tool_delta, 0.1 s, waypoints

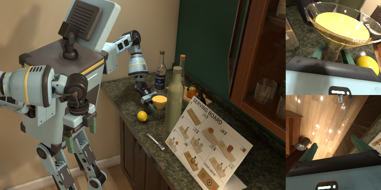R -194 650 769, 0 100 0, 46 0 89, 110. L 126 977 1442, 59 38 -72, -77 1 -63, 52. Base. Camera 1891, 1 52 86, 100 -2 0

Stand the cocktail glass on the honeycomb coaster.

R500500500500500500500 L500501500500500500492 B500500500
